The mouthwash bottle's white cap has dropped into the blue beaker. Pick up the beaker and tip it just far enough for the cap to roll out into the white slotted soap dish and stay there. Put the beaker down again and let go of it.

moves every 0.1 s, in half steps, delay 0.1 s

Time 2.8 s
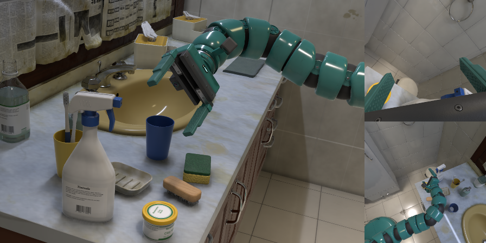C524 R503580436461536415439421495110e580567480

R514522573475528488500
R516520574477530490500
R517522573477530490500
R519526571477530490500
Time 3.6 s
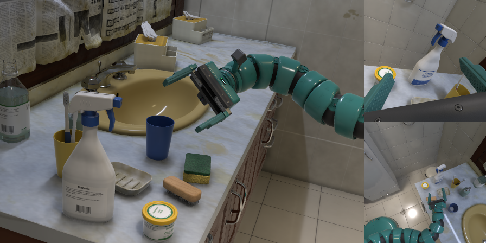C524 R510591468430518431437439548110e598589481

R520532567478530488500
R520532567480532487500
R523536564480532487500
R523538564480530487500
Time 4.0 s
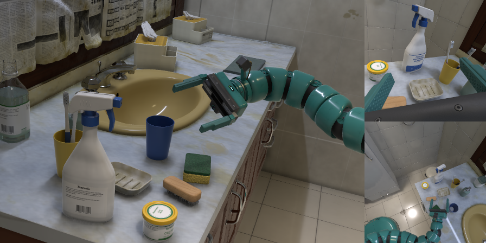C524 R514598483417515446445454570110e605597480

R520540561480530487500
R520542559479530484500
R518544557479532484500
R517544556479532484500
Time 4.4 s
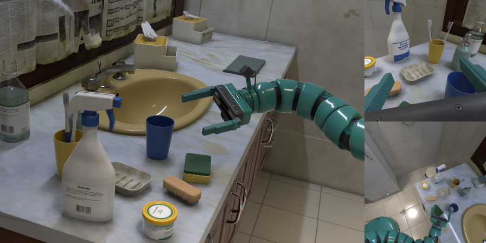C524 R518607496409518463459472587110e611602477

R515548552481530485500
R513548550481530485500
R509548543481528485500
R507542536482526487500
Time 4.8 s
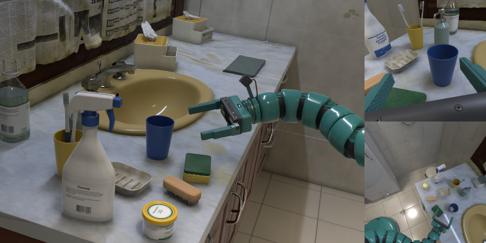C524 R521618507405524480477489597110e614606475

R505534527487520491500
R505526515491514492500
R502514510494508495500
R502504504499504499500
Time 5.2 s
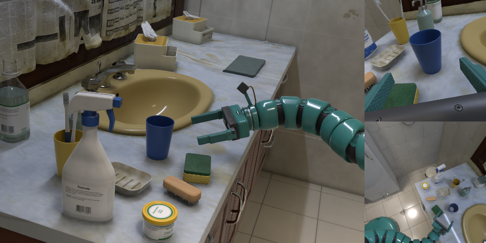C524 R521625512405529490489499599110e614607473

hold
hold
R501498499500500500500
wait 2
R503496497
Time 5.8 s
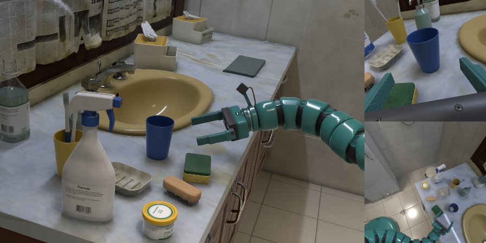C524 R521625513405529491490500600110e614608473

hold
hold
hold
R483502498
R459508498500500500478
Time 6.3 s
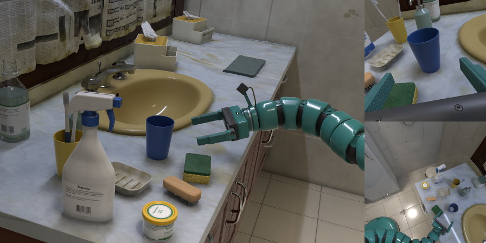C524 R521625513405529491490500600110e614608472

R437514494
R428516496
R423516492
R427518490
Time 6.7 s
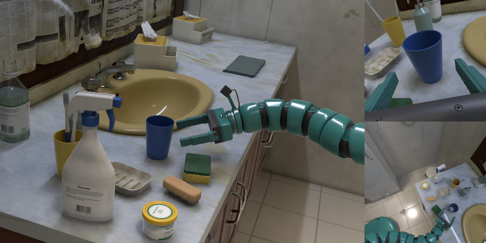C524 R509628512405529490490500599088e609605478

R440514494e468476552
R457512496500500500492
R471506496
R484504499
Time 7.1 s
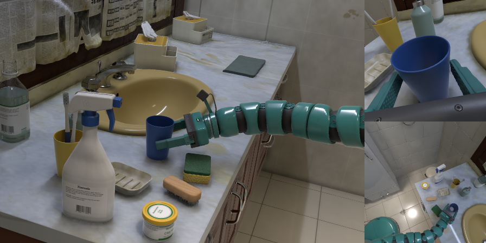C524 R495632511405529490489500599080e603600488

hold
R500498500
hold
R503496500500502500485
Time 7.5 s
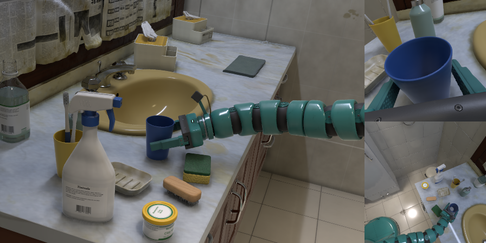C524 R493633511405529490490500599080e601599490

hold
hold
hold
hold
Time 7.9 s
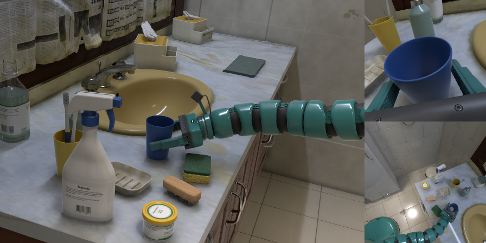C524 R493633511405529491491500600080e601599490

R503496497
hold
hold
hold
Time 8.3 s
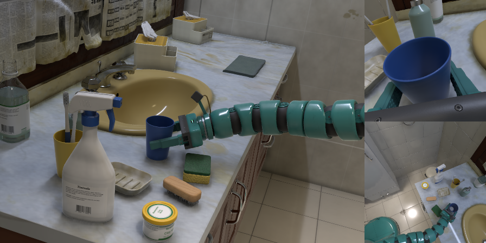C524 R493633511405529491491500600067e601599490

hold
hold
R504494498
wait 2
R504496498
hold
R503494497500500500495
R504482493
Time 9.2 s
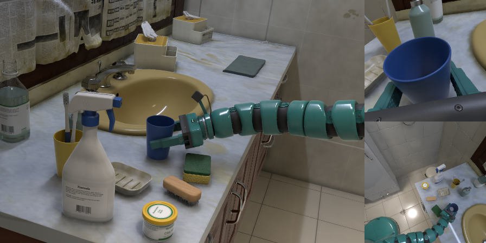C524 R493633511405529491491500600067e602599490

R504468487504498498500
R505460474515492495500
R504460463525486493500
R504470463529484492500
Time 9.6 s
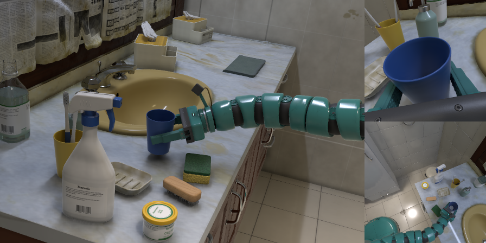C524 R493627507406532490487493599066e602596486

R501480469532484489500
R499488469532484489500
R497492468532484489500e481476482
R496492469532484489500e481476482
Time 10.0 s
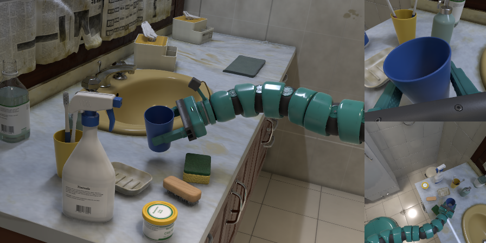C524 R493623501410541488476475594066e598593478

R495494473532484489500
R490496475534484490500
R489498476534482490500
R488500478532484489500
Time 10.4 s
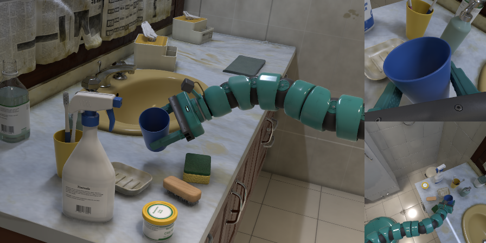C524 R491623495415552489461454580066e594589474

R485502481532484489500
R482504487532484489500
R481504491532484489500
R479504494532484489500
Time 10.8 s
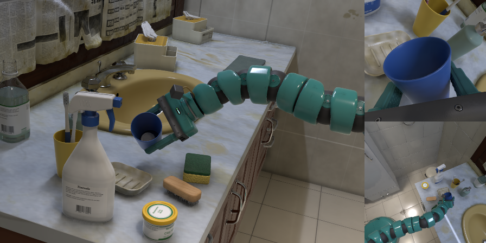C524 R487624492422562492448442562066e589585473

R477504498534484490500
R476508500532484489500
R476506505531484490500
R480510507528486490500e464452530
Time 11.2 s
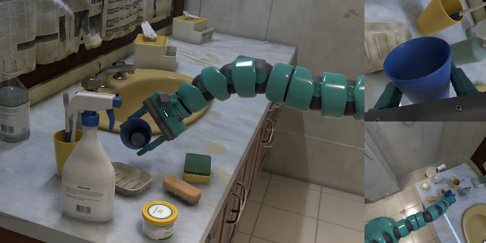C524 R481627491428569498436434540066e582578476

R483508506525488493500e467454524
R488504508520490493500e470462515
R492502506515492495500e475470510
hold
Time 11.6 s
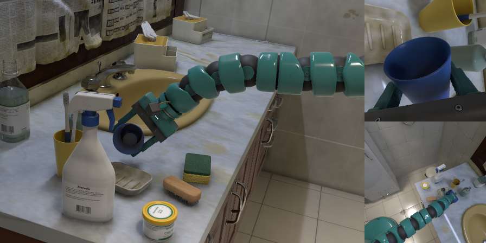C524 R477628493432573504430433523066e576569480

hold
hold
hold
R501498499510500501500
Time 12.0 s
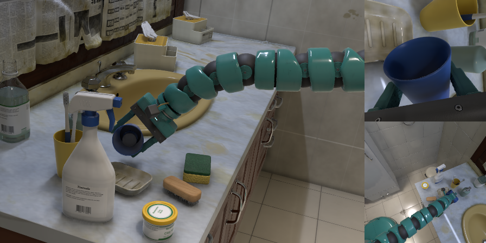C524 R477629493432573505429433521066e574568480

R500502497521500501500
R500506494531500501500
R500506494537500501500
R503510494538502503500
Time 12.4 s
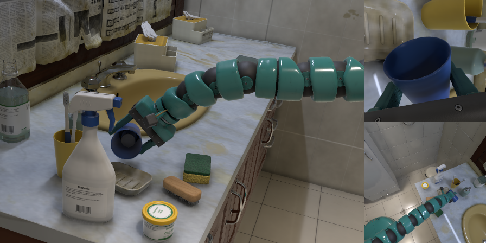C524 R476630493432571517429430509066e574571475

R504508496538502503500
R507504493535502500500
R505496494533502500500
R505492494527502500500
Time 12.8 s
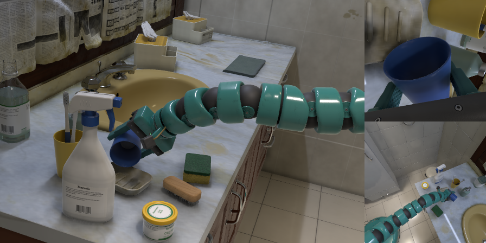C524 R476631492431565533430429493066e575583460

R504490496521502501500
R504494493516500501500
R503494494516500501500
R503492497514500502500
